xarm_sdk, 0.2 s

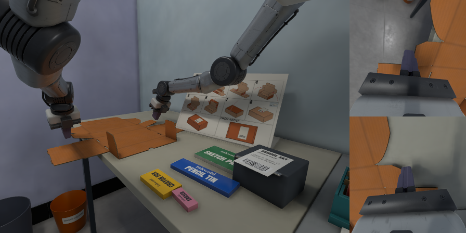R 659 -201 39, 47 6 -88, -4 -100 -9, 0. L 663 220 38, 37 -9 -92, -4 -100 8, 0. Base. Camera -85 368 260, 70 -67 -23, -69 -72 1
right.set_servo_cartesian([659.4, -201.3, 39.5, -174.5, -27.7, -4.7])
right.set_gripper_position(0)
left.set_servo_cartesian([662.8, 219.6, 38.4, 175.0, -22.0, -0.5])
left.set_gripper_position(0)
base.move(0.0, 0.0, 0.0)

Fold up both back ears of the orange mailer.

right.set_servo_cartesian([660.0, -198.6, 21.5, -174.4, -27.8, -4.7])
right.set_gripper_position(9)
left.set_servo_cartesian([663.5, 216.6, 19.4, 174.9, -22.1, -0.4])
